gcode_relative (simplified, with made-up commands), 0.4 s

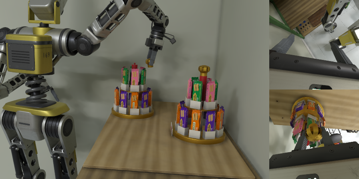R 261 -456 1135, -11 19 -97, -83 -56 -2, 39. L 212 113 858, -5 -62 -78, -82 47 -32, 110. Base. Camera -1115 -844 1292, 93 31 -20, 33 -94 4

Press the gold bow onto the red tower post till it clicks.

T1 G91 G1 X3.6 Y64.7 Z34.3 A4.2 B3.0 C-30.9 S34.3
